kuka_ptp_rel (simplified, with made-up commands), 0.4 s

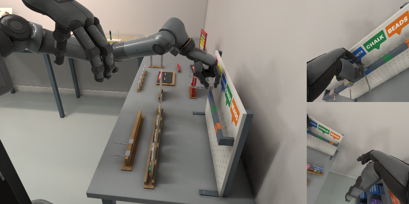R joints 96 42 -48 88 -112 102 -121, 540 22 486, 0 0 -100, 100 0 0, 96, tips 17 -13 122, 29 106 123, 6 107 125, -18 107 121. L joints 40 53 -17 82 37 -70 34, 722 432 291, 16 3 -99, -95 -28 -16, 0, tips 28 -48 119, 26 -78 125, 6 -35 77, -12 -33 68. Torso joints 751. Base. Camera 809 -277 638, -32 78 -53, 92 39 1

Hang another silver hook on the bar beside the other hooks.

L: PTP_REL {A1 -0.45, A2 -0.15, A3 -0.05, A4 -0.34, A5 -0.19, A6 1.62, A7 -0.72}
